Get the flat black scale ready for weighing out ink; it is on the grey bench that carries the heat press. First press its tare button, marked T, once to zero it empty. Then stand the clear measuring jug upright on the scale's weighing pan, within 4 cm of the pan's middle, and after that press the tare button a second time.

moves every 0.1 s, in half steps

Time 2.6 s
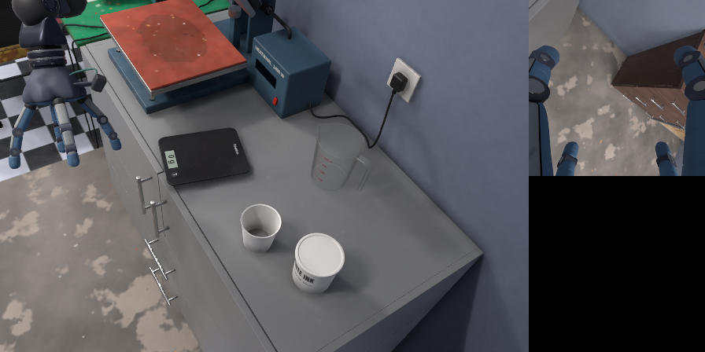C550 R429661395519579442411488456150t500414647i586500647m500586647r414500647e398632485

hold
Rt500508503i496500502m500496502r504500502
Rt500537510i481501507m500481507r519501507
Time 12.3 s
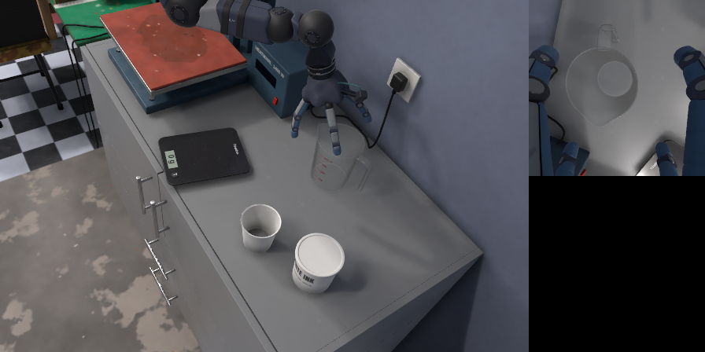C550 R562684451532595492405531493150t500414647i585500646m500586646r415500646e476628471

R530490527504502500500
hold
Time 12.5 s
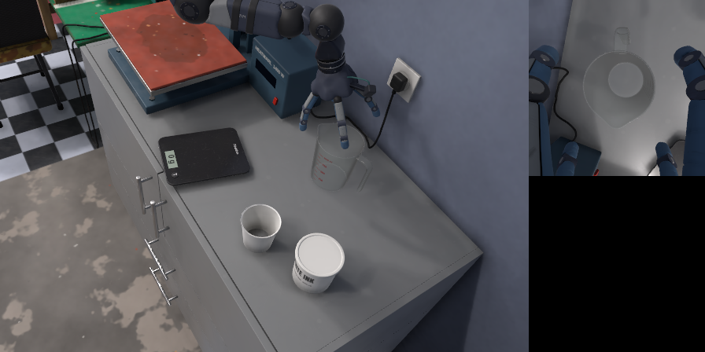C550 R566683454532595493405531495150t500414647i585500646m500586646r415500646e480626471

hold
hold
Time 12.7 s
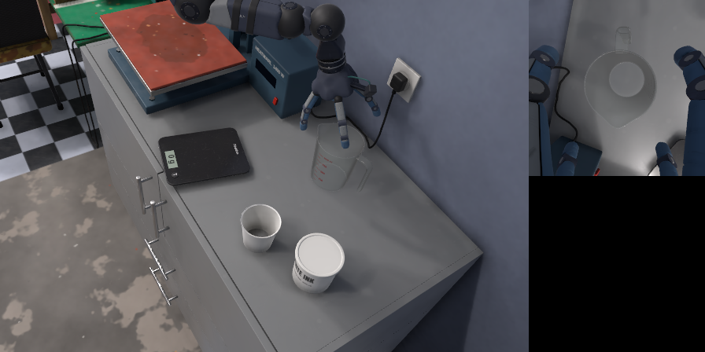C550 R565683454532595494405531495150t500414647i585500646m500586646r415500646e480626471

R514518497
R526540495
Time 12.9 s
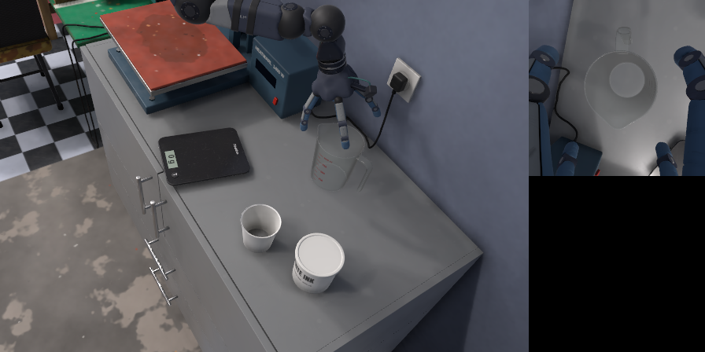C550 R566685454532595494405531495150t500414647i585500646m500586646r415500646e481625471

R524558494
R515570495
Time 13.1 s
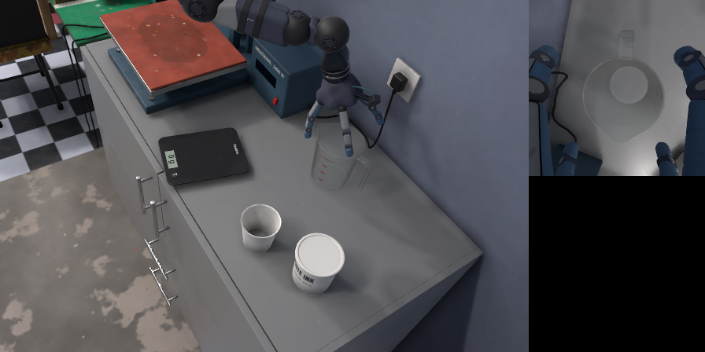C550 R569691453531595494405531495150t500414647i585500646m500586646r415500646e484624470

R508570497
R503560499
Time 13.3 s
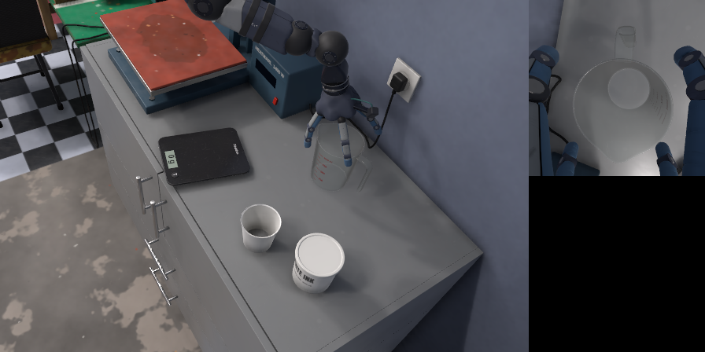C550 R570698453531595494405531495150t500414647i585500646m500586646r415500646e487622469

R500548500
R500536500
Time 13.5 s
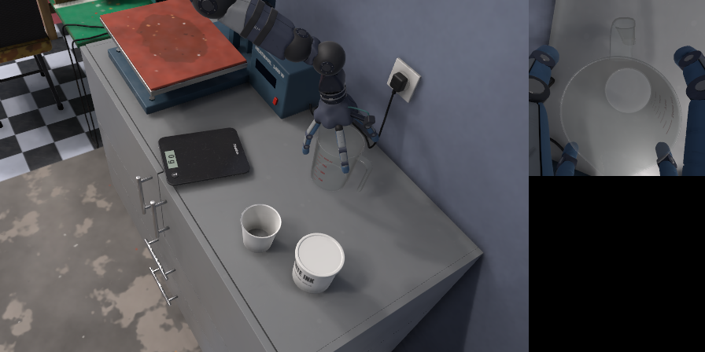C550 R570704453531595494405531495150t500414647i585500646m500586646r415500646e489620469

R501518498
R498506499
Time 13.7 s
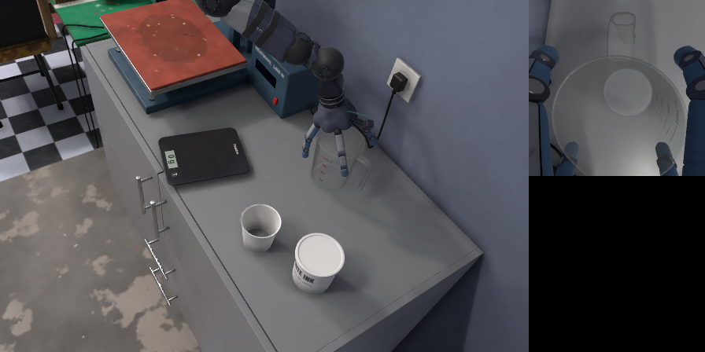C550 R570706453532595494405531495150t500414647i585500646m500586646r415500646e491619469

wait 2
Rt500504500i496500500m500496500r504500500
Rt500507500i493500500m500493500r507500500
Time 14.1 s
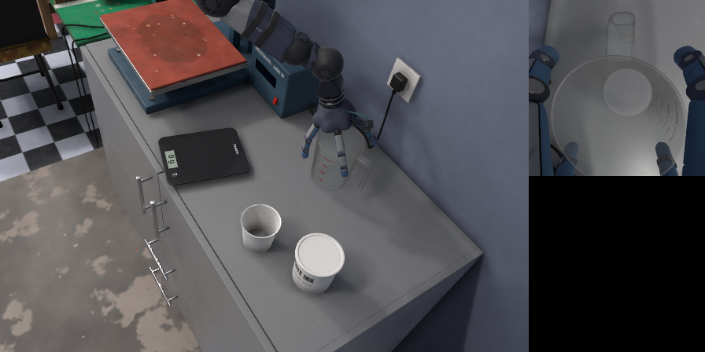C550 R570706453532595494405531495150t500415647i585500647m500585647r415500647e491619469

Rt500510500i490500500m500490500r510500500
Rt500510500i490500500m500490500r511500500
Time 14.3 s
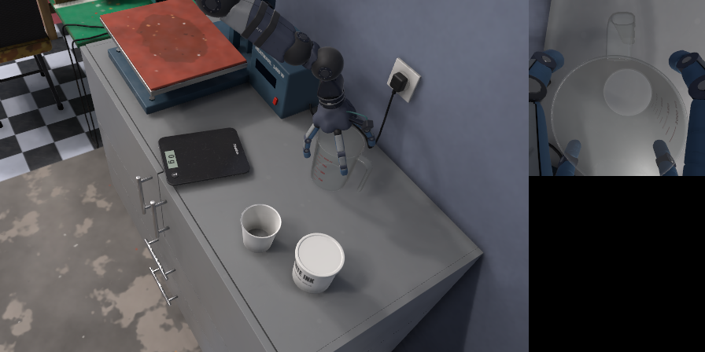C550 R570706453532595494405531495145t500419647i580500647m500580647r420500647e491619469

Rt500509500i489500500m500489500r511500500
Rt500507500i489500500m500489500r511500500
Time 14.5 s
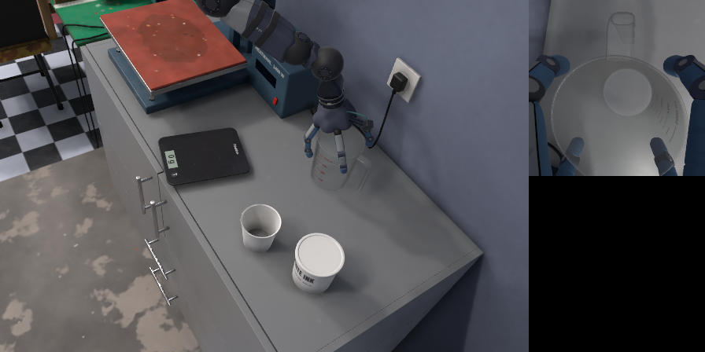C550 R570706453532595494405531495129t500427647i572500647m500573647r428500647e491619469

Rt500505500i489500500m500489500r511500500
Rt500506500i495500500m500501500r505500500
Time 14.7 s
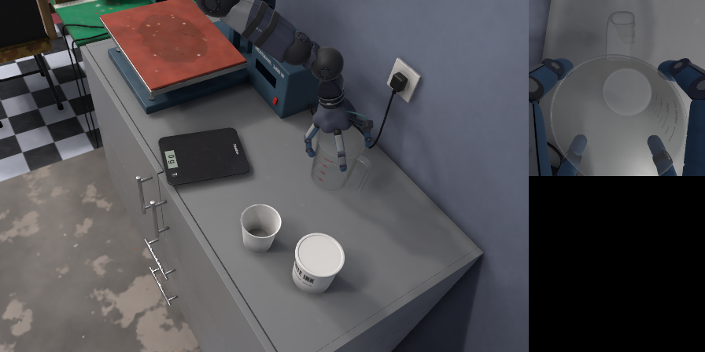C550 R570706453532595494405531495121t500430647i566500647m500568647r435500647e491619469

Rt500494500i501500500m500502500r504500500
Rt500505501i486500500m500485500r513500500
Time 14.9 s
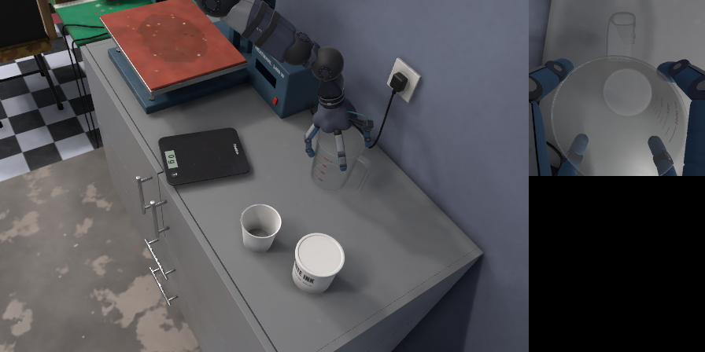C550 R570706453532595494405531495123t500430647i565500647m500570647r436500647e491619469

Rt500516501i471500498m500467498r528499498
Rt500527500i459500494m500458495r539500494
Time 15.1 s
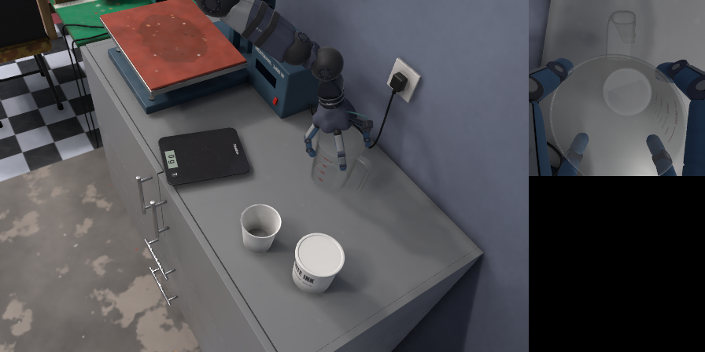C550 R570706453532595494405531495119t500431647i564500647m500566646r438499647e491619469

R496488500r539501494
R484466502
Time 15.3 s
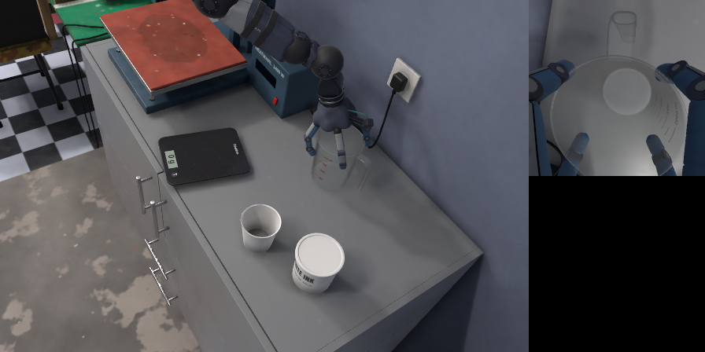C550 R570704453532595494405531495118t500432647i563501647m500566646r438500647e490620469

R457456507m500459495r539501494
R425456510500502500500
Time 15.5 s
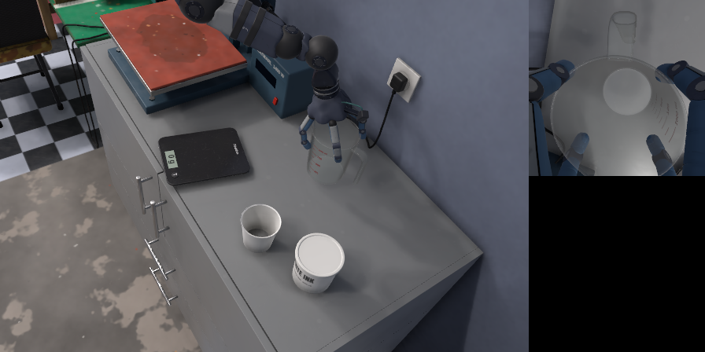C550 R566700454532595494405532495118t500432647i563501647m500566646r438500647e482625470

R401466513
R392476514500502500500
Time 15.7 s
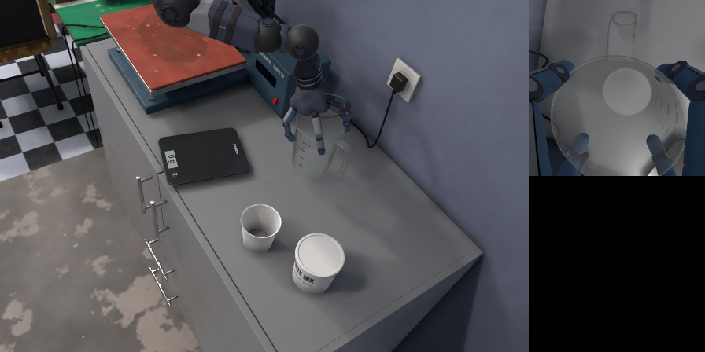C550 R556696455532595493405532495118t500432647i563501647m500566646r438500647e470630473

R392486514500502500500
R390490513500504500500
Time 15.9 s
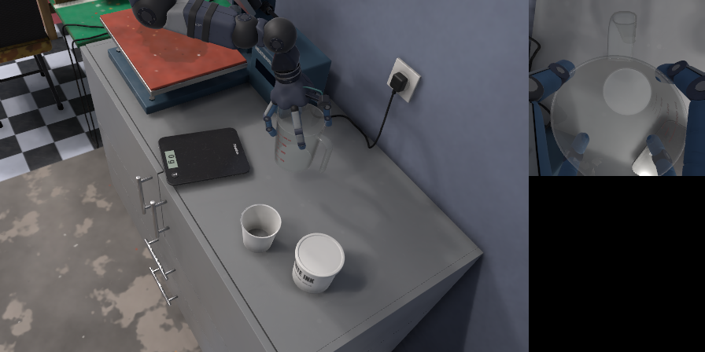C550 R541694457532594493405532496118t500432647i563501647m500566646r438500647e458634475

R389492515
R389494515499502502500
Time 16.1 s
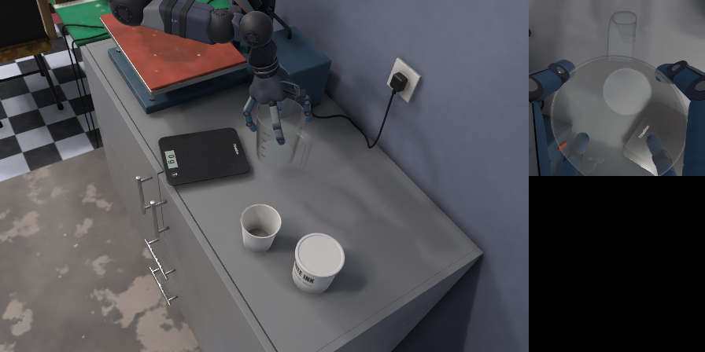C550 R529693459532594492405532498118t500432647i563501647m500566646r438500647e446635478

R391496516499504502500r539502494
R391496516500506500500
